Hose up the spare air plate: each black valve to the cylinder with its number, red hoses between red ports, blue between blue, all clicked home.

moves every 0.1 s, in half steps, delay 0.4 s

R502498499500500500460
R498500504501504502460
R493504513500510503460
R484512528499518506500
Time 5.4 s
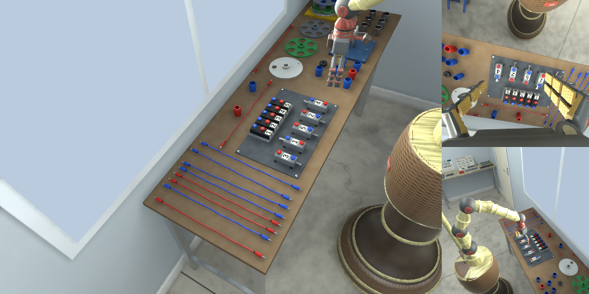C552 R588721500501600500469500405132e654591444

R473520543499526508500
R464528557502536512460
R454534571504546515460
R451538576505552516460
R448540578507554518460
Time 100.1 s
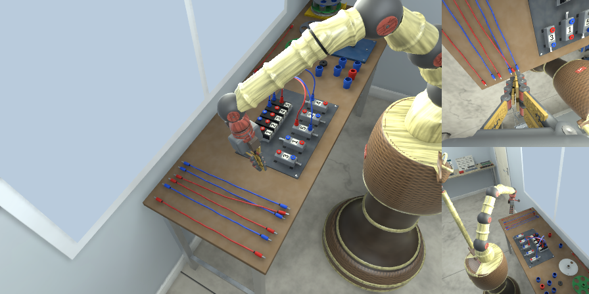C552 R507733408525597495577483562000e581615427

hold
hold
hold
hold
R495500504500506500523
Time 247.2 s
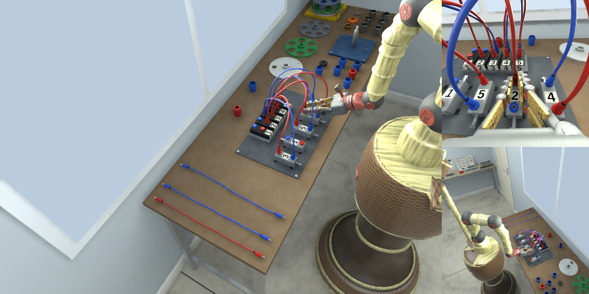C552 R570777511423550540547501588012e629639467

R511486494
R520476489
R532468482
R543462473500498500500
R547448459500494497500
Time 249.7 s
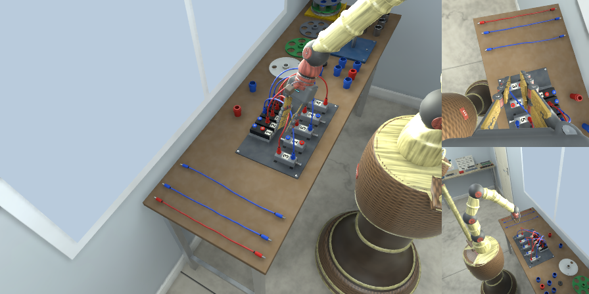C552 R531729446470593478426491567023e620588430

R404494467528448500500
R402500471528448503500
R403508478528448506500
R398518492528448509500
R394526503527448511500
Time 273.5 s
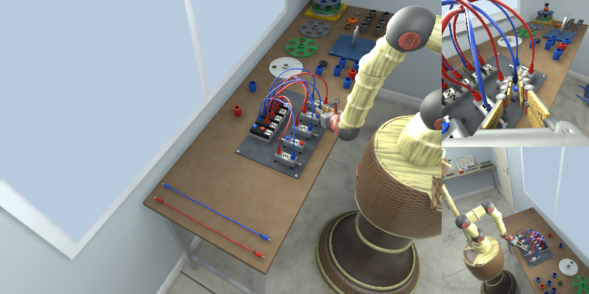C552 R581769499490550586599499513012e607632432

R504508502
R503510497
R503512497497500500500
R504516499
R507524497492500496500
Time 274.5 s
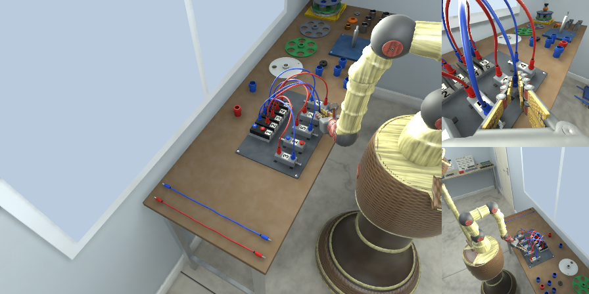C552 R581775500491548587599497512012e599638435

R510514497493500498500
R504498499498500501500
R504494499498500501500
R504492499
Re485498504
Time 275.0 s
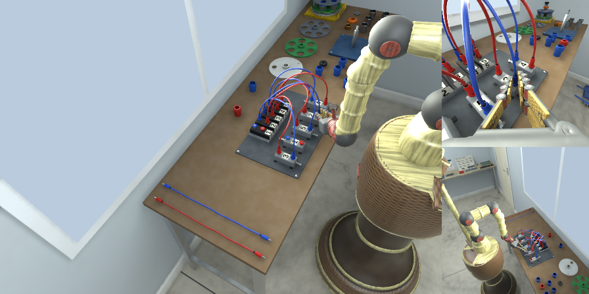C552 R580776500491549587599497512012e597639436

hold
hold
R503498497503500500511
R503500497
R502502499
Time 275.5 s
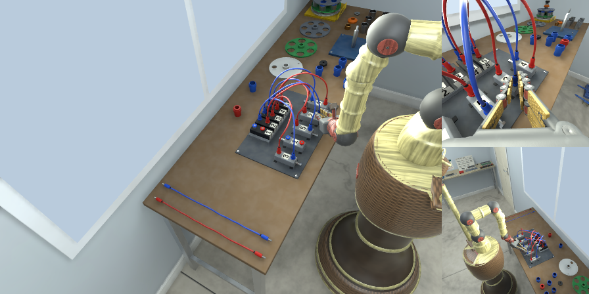C552 R581776500490550586599497513012e597638436

hold
hold
R502494499
R504486492
R505476481
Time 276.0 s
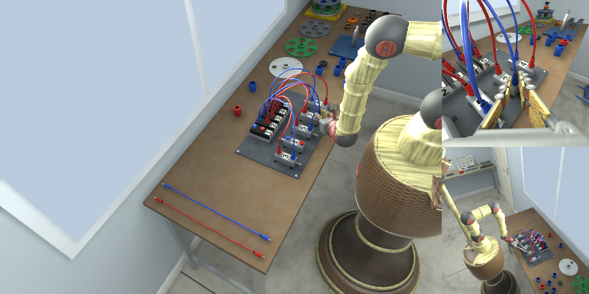C552 R581777500490549587599497513020e596639436

R507468464
R507462448500502500500
R501458428497506500500
R490458411493512498500
R468470397487520497500
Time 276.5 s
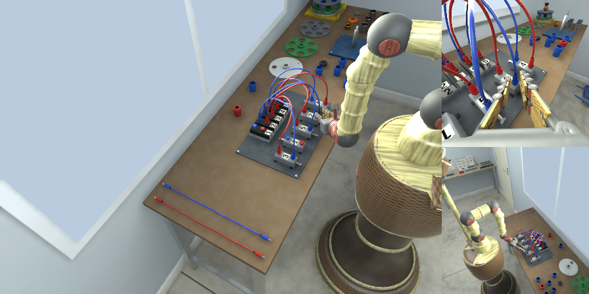C552 R581774497490549587599497513023e597637434

R449484387480530498500
R437492384476536499500
R434494384475538497500
R431494386474538500500
R429494390471540503500
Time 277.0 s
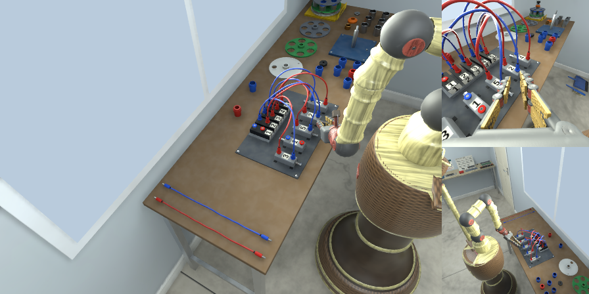C552 R575764471502556583600497499023e595624415

R421494396471542505500
R412492404471544508500
R401492416469548510500
R390494427469550512500
R383494441471552515500
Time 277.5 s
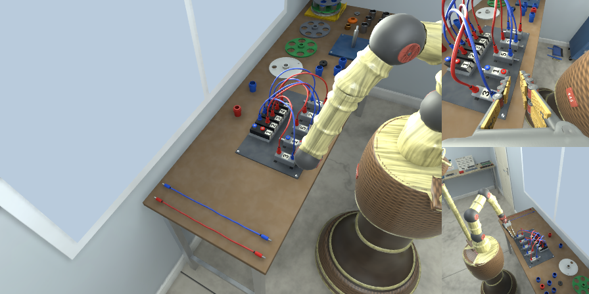C552 R558763445525571566595495469023e587620407

R380492453471552518500
R378492460472552523500
R376492464475552526500
R377492466477554526500
R378492467480554526500
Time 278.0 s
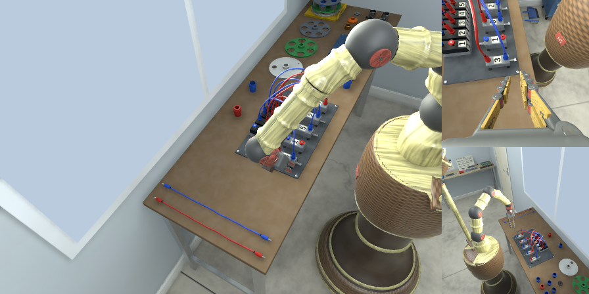C552 R530762425539587532574492433023e575622409

R378494467483554529500
R378494470485554533500
R377494478488552533500
R375494488491552533500
R375498501494552533500
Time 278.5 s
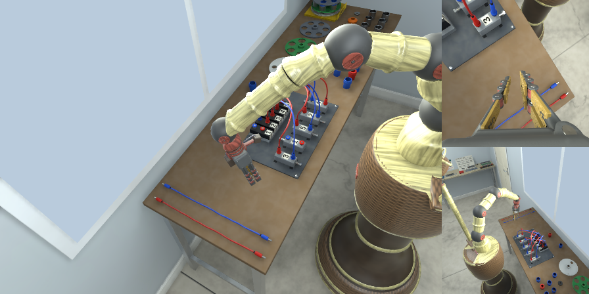C552 R497761415525597498537488408023e565629416

R376500515497550531500
R377500530500548531500
R378502540501546530500
R384504547503544529500
R386504553506542526500
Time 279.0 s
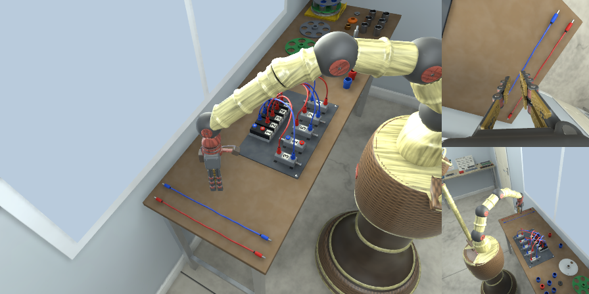C552 R464761411493599486495486401023e559634419

R386502556507540525500
R388506555507540525500
R404520550508536522500
R426534539507528518500
R458542524506516511500
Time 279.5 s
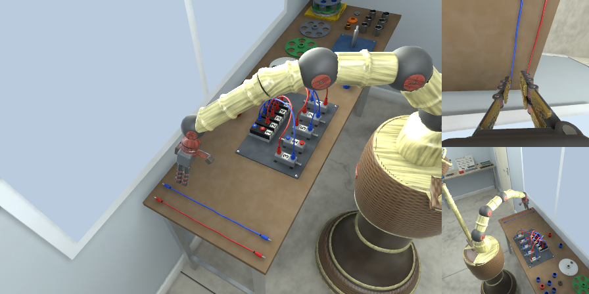C552 R433762422468595497461484410023e551646420

R484540513
R501530507501502504500
R505520503
hold
hold
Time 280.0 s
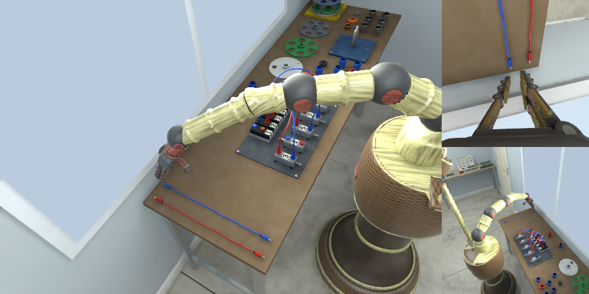C552 R412772431457590511443482420023e540667420

R503496503
hold
hold
hold
hold
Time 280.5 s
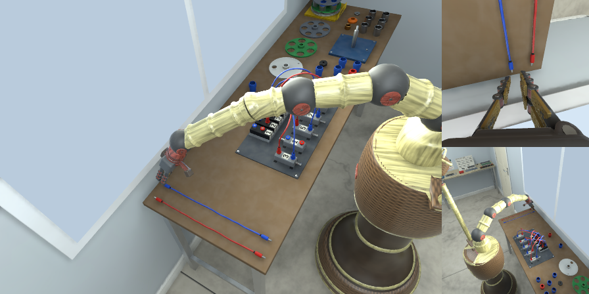C552 R413775431456589511442481420023e540669420

hold
R504494502
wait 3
R506508501503498503500
R506522501503496507500
R506542501503496510500
R504550502502496512500
R507548502502496509500
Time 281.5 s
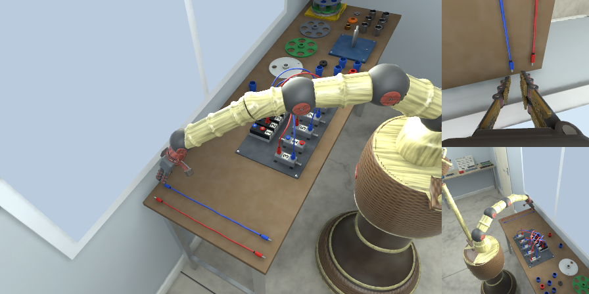C552 R413775432455589511443481420023e540669421

R504534502
R503520500
R506512501
R504504502
hold
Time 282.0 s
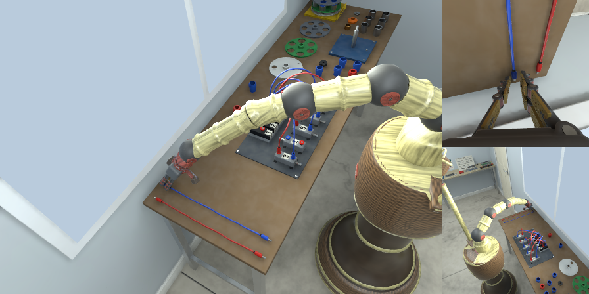C552 R413787432448585512447479418023e541673420

hold
hold
hold
R503498500500500500477
hold
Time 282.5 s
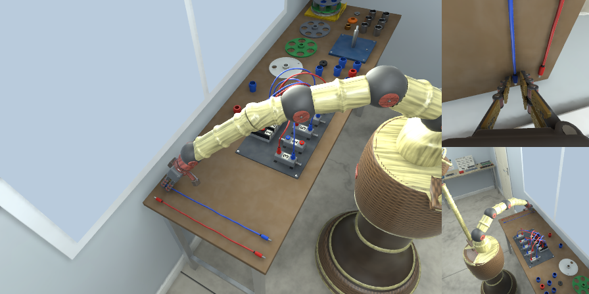C552 R413789432448585512447479418023e540676420

hold
hold
hold
hold
hold
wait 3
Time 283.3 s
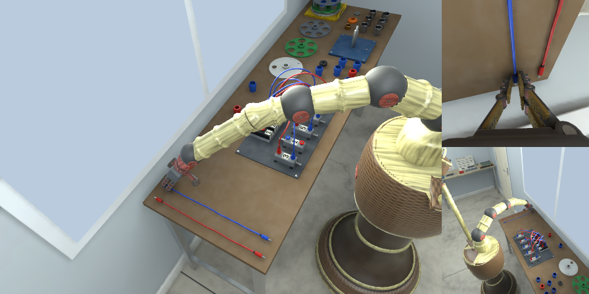C552 R413790432448585512447479418013e540676420

hold
hold
R504492502
R504484502
R504468502
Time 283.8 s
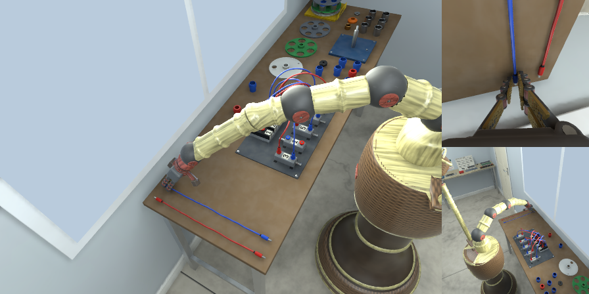C552 R413790432448585512447479418012e540676420

R505448503499498498500
R517430512497492493500
R531410526493484485500
R550402542491476476500
R561398551489466468500
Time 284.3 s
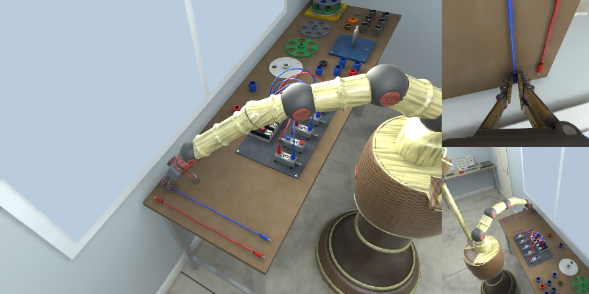C552 R413786432448585512447479418012e541674420

R572404555490460462500
R581412555492458458500
R590428554494458454500
R598446552495458453500
R607466547499456452500
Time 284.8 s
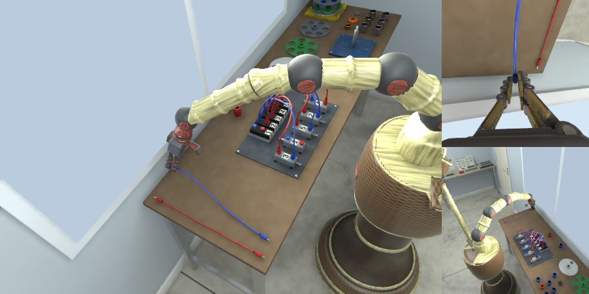C552 R426761442468594495464483408012e546654431

R618482544502456452500
R621494541508458452500
R621500541511458453500
R610500547513458453500
R598500557517458451500
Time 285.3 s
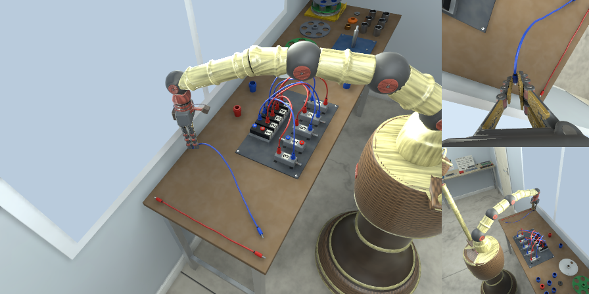C552 R449750454507599488493488401012e545653439

R581502568521460452500
R566504578523460456500
R561506582526462459500
R563516581525468461500
R562526571523476468500
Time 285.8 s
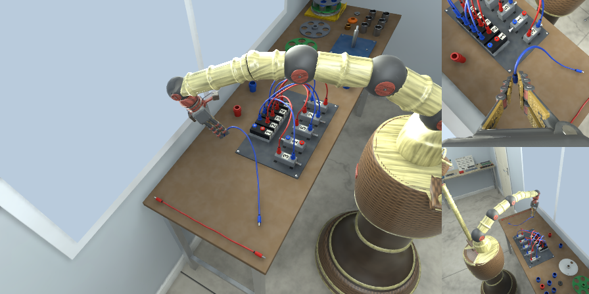C552 R476750466547588508526494404012e543656439

R561536559518484475500
R555540546515490480500
R552542535510496484500
R545538528508498488500
R537532524508498491500
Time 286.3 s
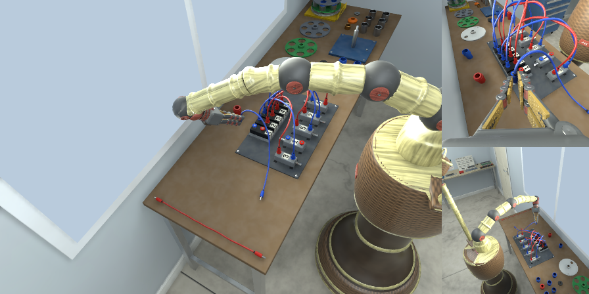C552 R491754485567564538551499414012e540665439

R528524516505500493500
R522516511502500496500
R515508506
R508500504502500499500
hold
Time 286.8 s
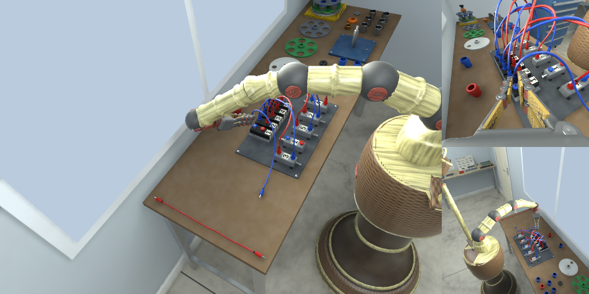C552 R502765493572552546553500415012e540672441

R503496500500500500500
hold
R504496502
hold
hold
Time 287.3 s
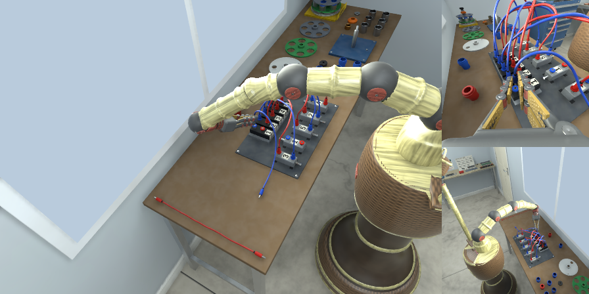C552 R504767494573550546553500415012e540674442

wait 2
R500502500
R499508498
R499512498500500497500
R497510500
R501510502
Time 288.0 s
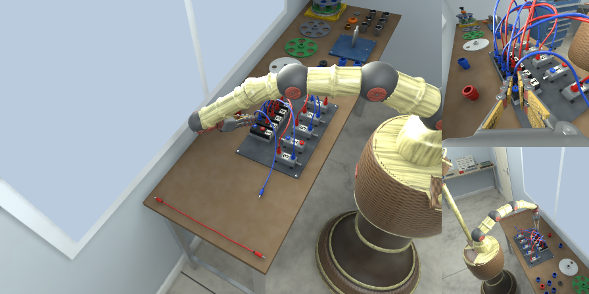C552 R504767494573550546553500415012e540674442

R507506505
R511506504
R508506504
R504510502
R503512500
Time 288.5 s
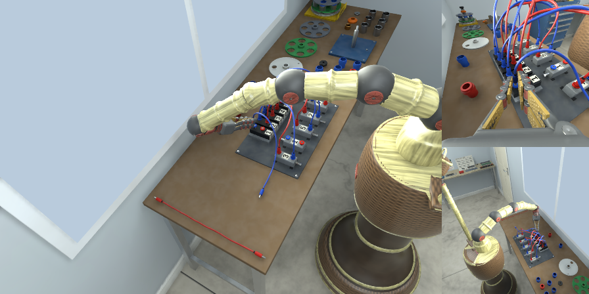C552 R504771494574549546553499415012e539678442

R503512500498500501500
R506518501
R508528501494498505500
R510534500
R510538500491500505500
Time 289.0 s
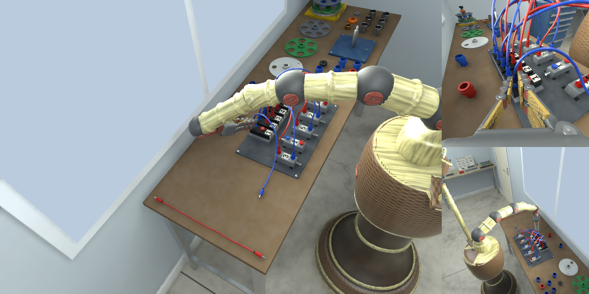C552 R504773494574548546553500415012e539680442

R511542501
hold
R512530498
R507514499497500505500
R503496500500500503500
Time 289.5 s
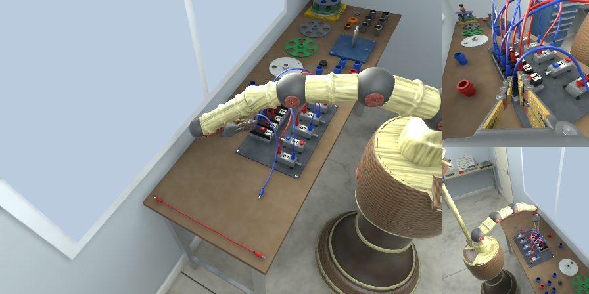C552 R504775494574550546554499416012e538683442

R503492500
hold
R503492500501500502500
hold
hold
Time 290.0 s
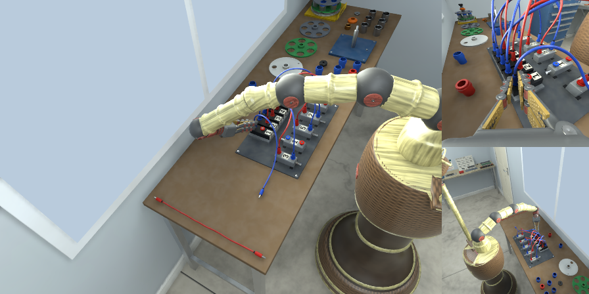C552 R504775494574549546553499415012e538683442

R503496500501500502511
R503498500
R503500500
R503500500500500500500
hold
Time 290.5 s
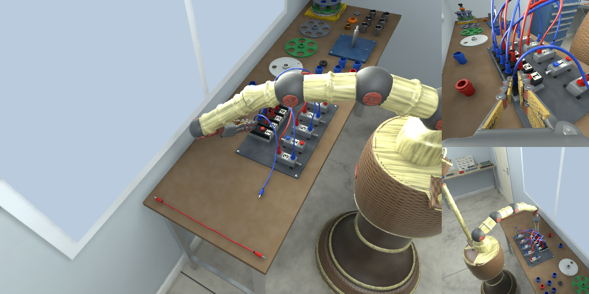C552 R504775494574549546553499415012e539681442

R503496500
R497486497
R487476490
R474466480
R463462471498500501500
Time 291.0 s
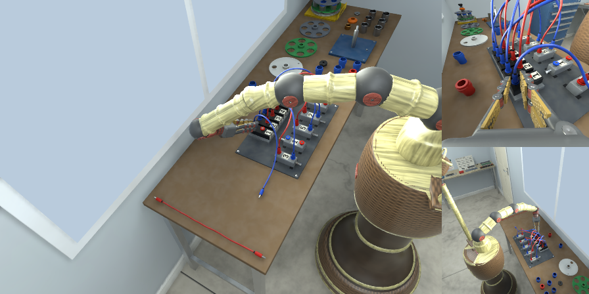C552 R504776494574549546553499415023e539682442

R458456451492496509500
R463454435485492517500
R483460429477488526500
R509478431471486531500
R523486430464486535500
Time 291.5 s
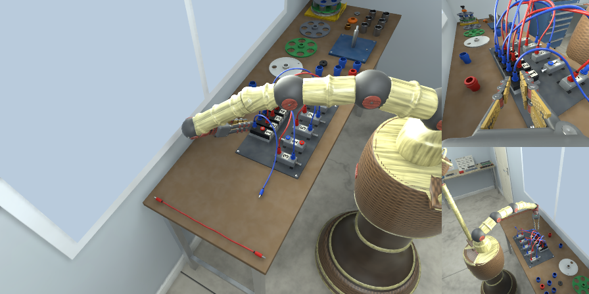C552 R497769489573550546553499415023e537682439

R527488422458486537500
R525486416455486539500
R525488416453484538500
R526490417451486535500
R527492419447486533500
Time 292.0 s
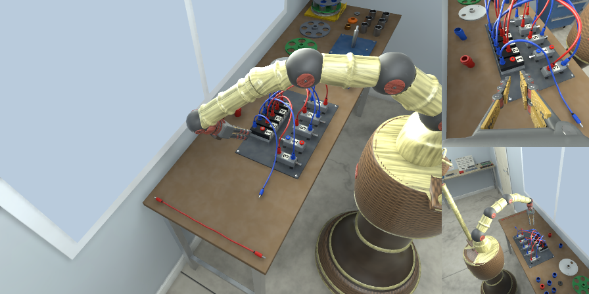C552 R495763470552577538564495424023e545653431

R525494420446486531500
R525496420444488530500
R525502420445488527500
R524508419443488525500
R522518423444490522500
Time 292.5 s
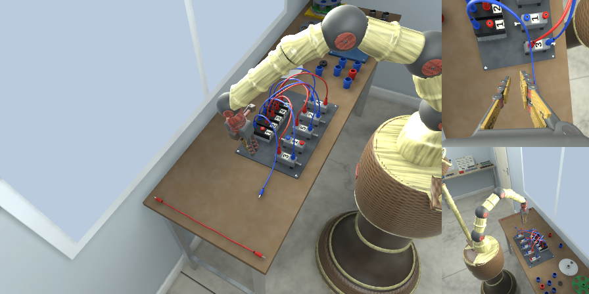C552 R502761447519598505577488438023e565624430

R521530431448492519500
R515540449460494514500
R507542477479496509500
R502536493491498505500
R503526500
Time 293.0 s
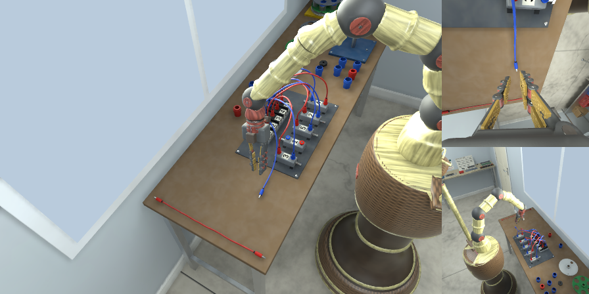C552 R508764425498591459586481453023e575619435

R504516502
hold
R503498500
hold
hold
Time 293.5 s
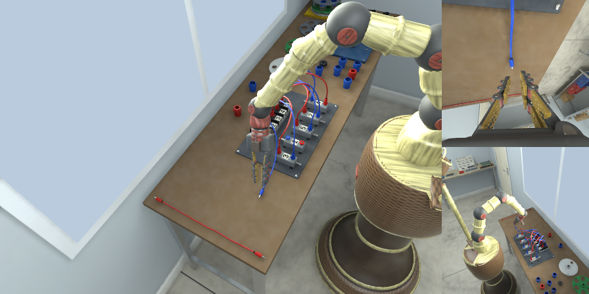C552 R509774420495585447589479458023e571628439

hold
hold
hold
R501498502
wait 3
R504510502e496520501
R506526501
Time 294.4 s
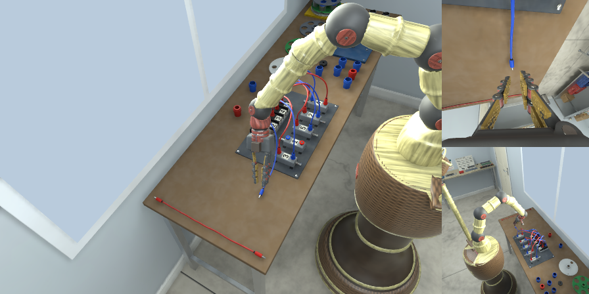C552 R509774420495585447589480458023e570629439

R509546498
R504550499
R506550501
R504536502
R504522502
R503512500
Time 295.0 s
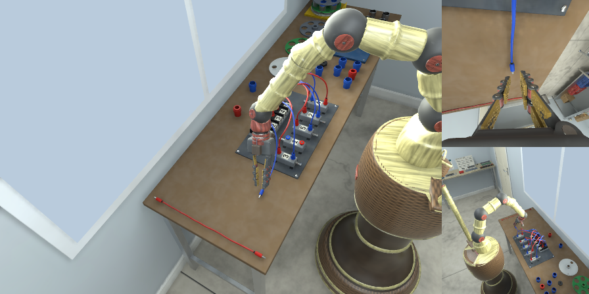C552 R509780420495585447589480458023e569634440

R501504502
hold
hold
hold
hold
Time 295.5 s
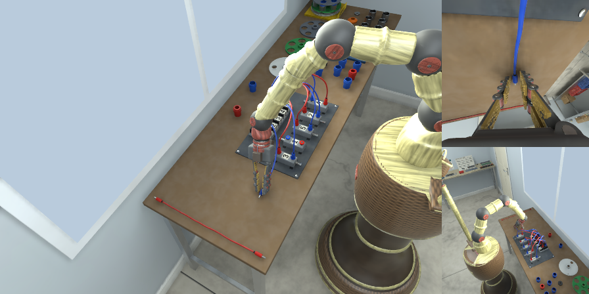C552 R509789420495585447589479458023e565640441

R506500501500500500490
R506500501500500500490
R503500500499500498490
hold
R503500500500500500478
R501500502
hold
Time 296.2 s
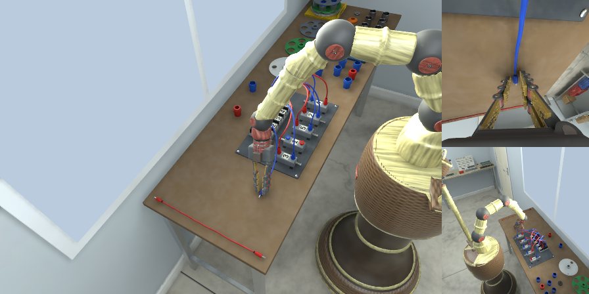C552 R509789420494585447589480458023e565640441

hold
R500500503501500502500
hold
hold
hold
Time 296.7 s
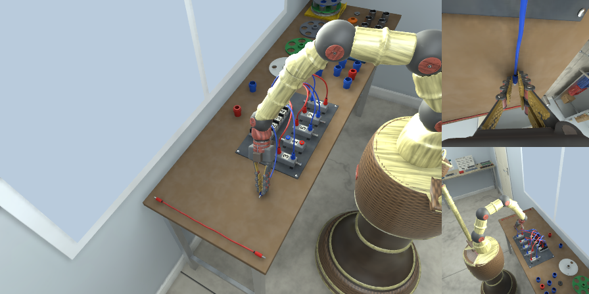C552 R510789420495584446588478458013e565641441

R500496503
R500488503
R501472502
R505452503
R509430505503496500500
